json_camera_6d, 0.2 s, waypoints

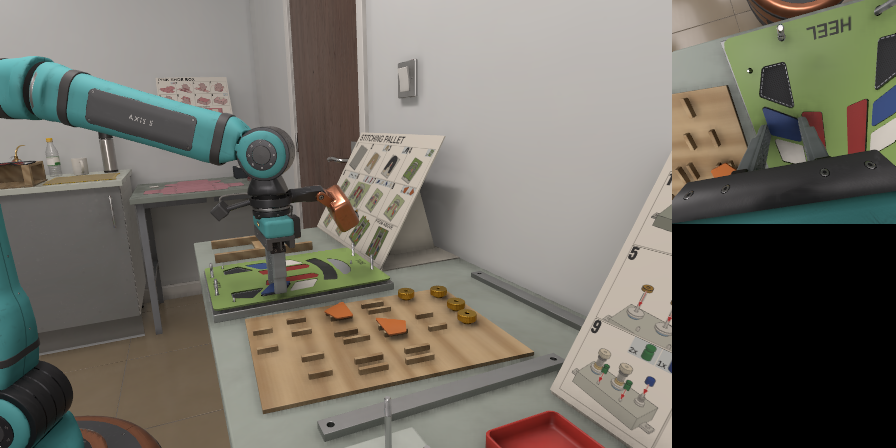R -103 100 768, 4 97 24, -35 -21 91, 40. Camera 310, -4 -97 -24
{"arm": {"position": [-0.103, 0.100, 0.768], "rotation": [-0.937, 0.121, -0.328, -0.347, -0.207, 0.915], "gripper": 0.040}}

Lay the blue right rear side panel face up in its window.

{"arm": {"position": [-0.103, 0.103, 0.769], "rotation": [-0.937, 0.120, -0.328, -0.347, -0.207, 0.915], "gripper": 0.037}}
